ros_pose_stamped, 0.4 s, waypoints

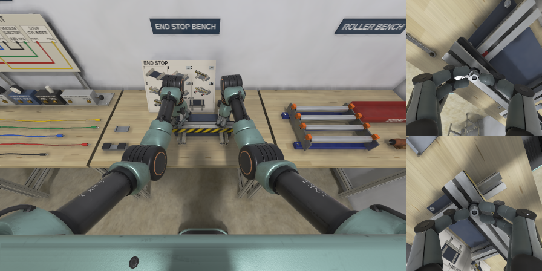R 633 -107 969, 0 0 -100, -85 53 0, 15, tips 0 -17 130, 12 16 131, -12 16 131. L 632 112 969, 0 0 -100, 66 -75 0, 16, tips 0 17 130, 12 -16 131, -12 -16 131. Base. Head 0 54. Camera 128 0 1572, 58 0 -81, 0 -100 0
right_pose: {position: {x: 0.6329, y: -0.1073, z: 0.9689}, orientation: {x: -0.487, y: 0.873, z: -0.001, w: 0.000}}
right_gripper: {position: 0.0152}
right_thumb: {thumb_x: 0.0000, thumb_y: -0.0165, thumb_z: 0.1295}
right_index: {index_x: 0.0115, index_y: 0.0155, index_z: 0.1310}
right_middle: {middle_x: -0.0115, middle_y: 0.0161, middle_z: 0.1306}
left_pose: {position: {x: 0.6321, y: 0.1123, z: 0.9691}, orientation: {x: 0.935, y: 0.354, z: 0.002, w: 0.001}}
left_gripper: {position: 0.0155}
left_thumb: {thumb_x: 0.0000, thumb_y: 0.0170, thumb_z: 0.1296}
left_index: {index_x: 0.0115, index_y: -0.0155, index_z: 0.1308}
left_middle: {middle_x: -0.0115, middle_y: -0.0157, middle_z: 0.1309}
base: {forward: 0.0000, left: 0.0000, turn_left: 0.000}
head: {pan: -0.001, tilt: 0.948}

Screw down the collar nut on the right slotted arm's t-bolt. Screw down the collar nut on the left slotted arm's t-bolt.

right_pose: {position: {x: 0.6323, y: -0.1077, z: 0.9687}, orientation: {x: -0.370, y: 0.929, z: 0.000, w: -0.001}}
right_gripper: {position: 0.0044}
right_thumb: {thumb_x: 0.0000, thumb_y: -0.0141, thumb_z: 0.1299}
right_index: {index_x: 0.0115, index_y: 0.0115, index_z: 0.1305}
right_middle: {middle_x: -0.0115, middle_y: 0.0077, middle_z: 0.1306}
left_pose: {position: {x: 0.6317, y: 0.1130, z: 0.9688}, orientation: {x: 0.972, y: 0.233, z: 0.001, w: 0.001}}
left_gripper: {position: 0.0042}
left_thumb: {thumb_x: 0.0000, thumb_y: 0.0158, thumb_z: 0.1298}
left_index: {index_x: 0.0115, index_y: -0.0070, index_z: 0.1309}
left_middle: {middle_x: -0.0115, middle_y: -0.0073, middle_z: 0.1310}
base: {forward: 0.0001, left: 0.0002, turn_left: 0.000}
head: {pan: -0.003, tilt: 0.947}
